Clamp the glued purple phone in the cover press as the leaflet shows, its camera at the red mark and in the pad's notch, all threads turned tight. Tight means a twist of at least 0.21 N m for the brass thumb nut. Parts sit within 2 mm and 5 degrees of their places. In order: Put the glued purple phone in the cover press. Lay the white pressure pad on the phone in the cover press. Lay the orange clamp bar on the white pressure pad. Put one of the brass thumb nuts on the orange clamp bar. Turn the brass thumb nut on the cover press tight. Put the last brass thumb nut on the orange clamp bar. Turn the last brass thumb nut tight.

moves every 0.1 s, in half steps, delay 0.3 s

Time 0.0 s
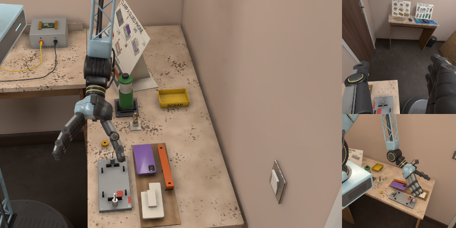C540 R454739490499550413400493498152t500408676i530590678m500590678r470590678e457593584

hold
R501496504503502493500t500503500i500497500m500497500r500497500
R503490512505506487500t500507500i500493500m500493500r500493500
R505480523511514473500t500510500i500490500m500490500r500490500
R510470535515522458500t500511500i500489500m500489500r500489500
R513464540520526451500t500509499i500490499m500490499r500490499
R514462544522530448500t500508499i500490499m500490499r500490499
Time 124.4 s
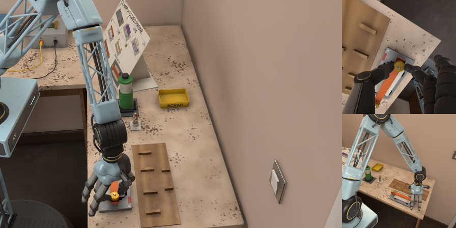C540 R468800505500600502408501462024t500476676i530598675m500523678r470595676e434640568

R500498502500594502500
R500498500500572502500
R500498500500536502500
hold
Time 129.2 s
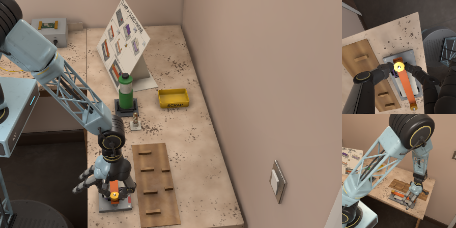C540 R468800505499600502402499518027t500474676i530624657m500525678r470624657e402636497

R500500500500532500500t500508498i500492506m500486496r500492506
R500500500500564500500i500492506r500492506
R500498500500594502500i500492505r500492505
R500498500498606502500i500492505r500492505
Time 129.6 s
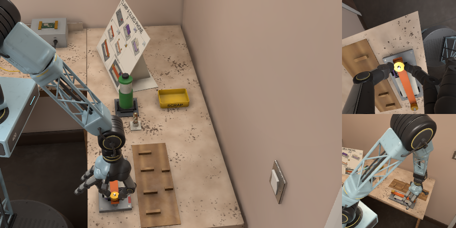C540 R468800506499600502403499523025t500475675i530618663m500523677r470618662e402637496

R500500500498608502500i500492505r500492505
R500500500500608502500i500492505r500492505
R500500500500610502500t500508497i500492504r500492505
R500500500500612502500i500495503r500492504
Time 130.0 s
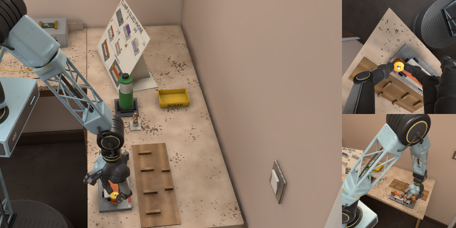C540 R468800506500600502441498581024t500475675i530607670m500523678r470607670e406633506

R500500500498612502500
R500500500499612504500i500497501
R500498500500612502500i500499500r500498501
R500498500500612502500
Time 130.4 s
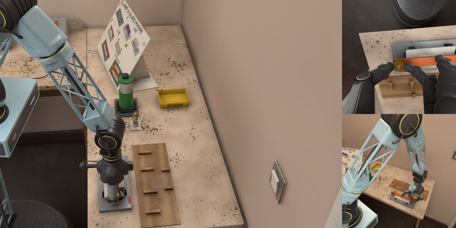C540 R468800506500600502509498600024t500475675i530599675m500522678r470599675e409632513

R498500500500612502500i500498501
R500500500498612502500e523498552
R500498500498612502500
R500498502500612502500
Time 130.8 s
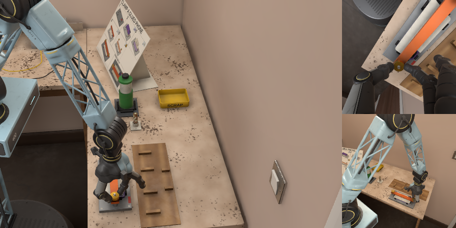C540 R468800505500600502580499560024t500475675i530597675m500522678r470595676e413630522

R500500500500612502500
R500500500501610504500
R500500502501608504500
R500500502498608502500
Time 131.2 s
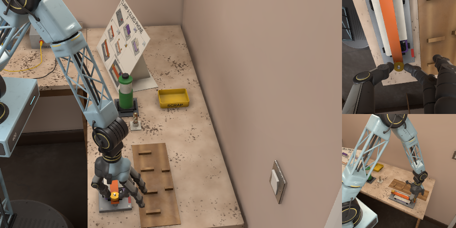C540 R468800505500600502598500481024t500475675i530595676m500522678r470595676e418630532

R500500502498608502500
R500500502498606502500
R500500500500606502500
R500498502500606502500e524514554
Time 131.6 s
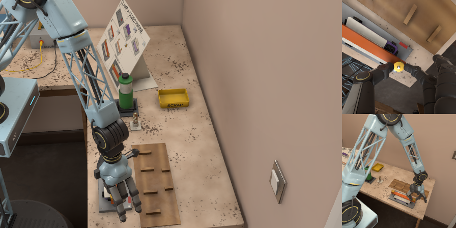C540 R468800505500600502545502411024t500475675i530595676m500522678r470595676e423632544

R500500502500606502500
R500500502498604502500
R500500500498602502500
R500500500501602504500
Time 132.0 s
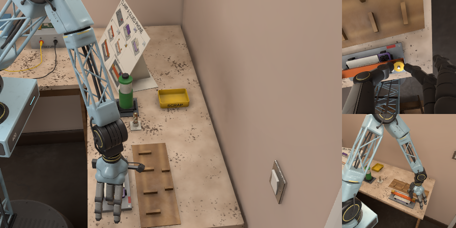C540 R468800505500600502468502405024t500475675i530595676m500522678r470595676e428635554

R500500502501602504500
R500500500498600502500
R500500500498598502500
R500500500500596502500
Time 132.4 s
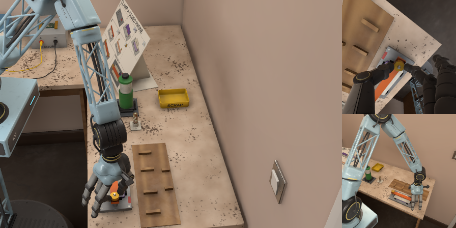C540 R468800505500600503411501454024t500475675i530595676m500523678r470595676e433639565

R500500500500596502500
R500500500498586502500
R500502500498552502500t500508498m500485495
hold
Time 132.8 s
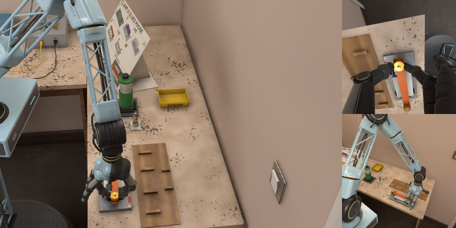C540 R468800505500600502403499525024t500475675i530595676m500523678r470595676e437644574

hold
hold
R500500500t500505499m500490497
Rt500502499m500497499
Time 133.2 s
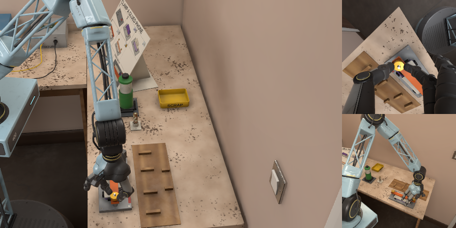C540 R468800505500600502416499554023t500476675i530595676m500522678r470595676e439646578

R500498500t500499500m500501500
R500496500500490500500
R500498500500458502500t500499500m500501500
R500500498501424504500t500499500
R500504500501406504500t500496500m500503500
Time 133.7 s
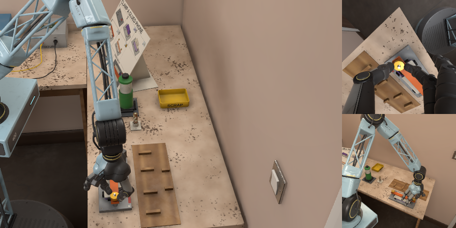C540 R468799505500600502414499552026t500475675i530595676m500524678r470595676e438646578

R500506500501400504500t500495500m500504500e489484470
R500506502501400504500t500495500
R502506502501406504500t500497500i500508496m500503500r500508496
R500502500500442502500i500517491r500517491
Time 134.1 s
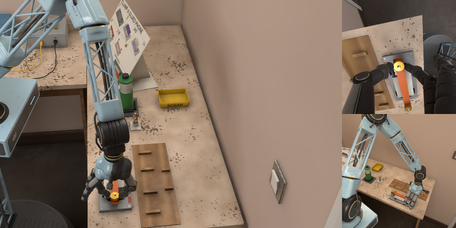C540 R468800505497600501400497500029t500473675i530595676m500525678r470595676e437643573

R500500500500480502500i500519489r500523486
Ri500516490r500519487
R500500500500500500500i500510492
Ri500509492r500508493
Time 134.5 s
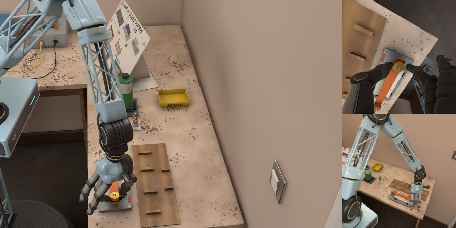C540 R468800505494600499415494448036t500469675i530609669m500529678r470610669e435641567

Ri500508493
Rt500500501m500498500r500504496
R500500500500502500500t500504501i500504497m500495500r500502498
R500500500502504500500t500508501m500491500
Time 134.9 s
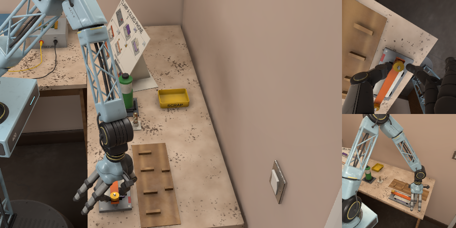C540 R468800505494600499415494448036t500469675i530619661m500529678r470622659e435640567

Rt500511500m500490500
R500500498500504500500t500506500m500495500
R500500500498508500500t500504498m500494497r500500501
R500502500498514500500t500511495i500496503m500482492r500496504
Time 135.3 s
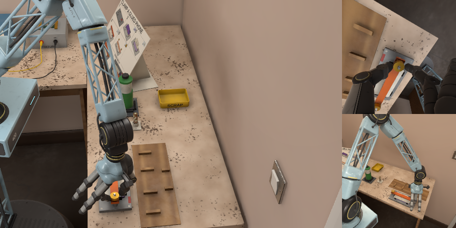C540 R468800505494600500414495450027t500473676i530625657m500524678r470624657e435641567

R500502498498526500500t500518492i500492507m500472487r500493506
R500500498498540498500t500519492i500492507m500470487r500493506
R500498500498554498500t500520492i500492506r500492506
R500498500496564499500i500492506m500470487r500492506
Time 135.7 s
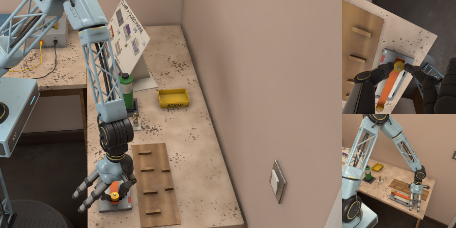C540 R468801505494600499410494456024t500475676i530623659m500522678r470623658e435641568

R500500500496566501500i500492506r500492506
R500498498496566501500i500492505r500492505
R501498494496564501500r500492505
R499498496496558499500i500497502r500492505
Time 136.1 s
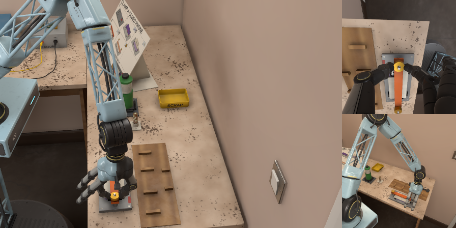C540 R468801506494600499400494495023t500476676i530613667m500522678r470614666e437644573

R500498500496550499500i500495503r500492505
R500498500498540500500
R500498500500524500500i500497502
Ri500498501
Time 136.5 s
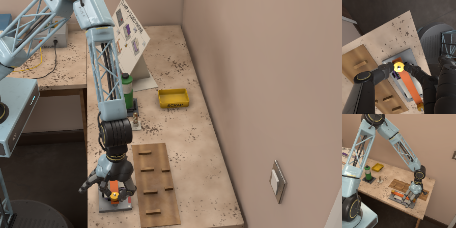C540 R468800505494600499408495538023t500476675i530607671m500522678r470604672e440648580

R500498502500502500500
Ri500500499
Rt500514495i500500499m500477491
Rt500505499i500501500m500492498
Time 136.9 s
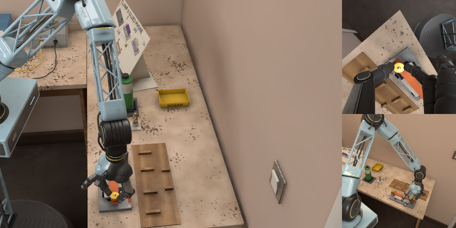C540 R468800505494600499414495552023t500476675i530602674m500522678r470600675e442650582

R503496503t500499500m500501500
R503494503500498500500
R501494504500490500500t500499499m500500499
R500496502502458500500m500500499
